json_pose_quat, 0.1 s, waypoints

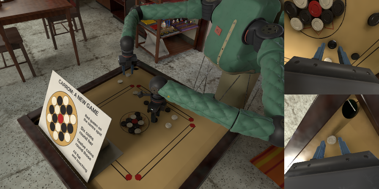R 724 -142 26, 0 0 -100, -99 16 0, 42. L 727 281 28, 1 0 -100, -78 -62 0, 42. Base. Camera 1083 918 819, -30 -69 -66, -92 38 2
{"right": {"position": [0.724, -0.142, 0.026], "rotation": [0.001, -0.647, 0.763, -0.002], "gripper": 0.042}, "left": {"position": [0.727, 0.281, 0.028], "rotation": [0.000, 0.901, -0.433, 0.005], "gripper": 0.042}, "base": [0.000, 0.000, 0.000]}

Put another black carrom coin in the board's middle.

{"right": {"rotation": [0.001, -0.644, 0.765, -0.002]}, "left": {"position": [0.727, 0.279, 0.022], "rotation": [0.002, 0.900, -0.437, 0.003]}, "base": [0.000, 0.000, -0.001]}
